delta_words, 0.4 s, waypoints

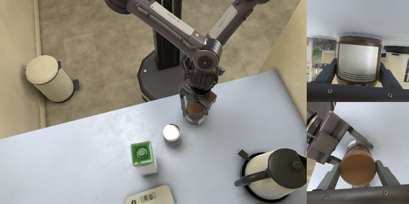R 98 868 373, 0 100 -1, 70 -1 -71, 72. L 98 943 368, 4 26 -97, 100 0 4, 77. Camera 1001, -7 91 41, 100 7 0

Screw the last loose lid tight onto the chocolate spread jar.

R down 2 tipaway 0 close 10 L tipaway 0 close 10
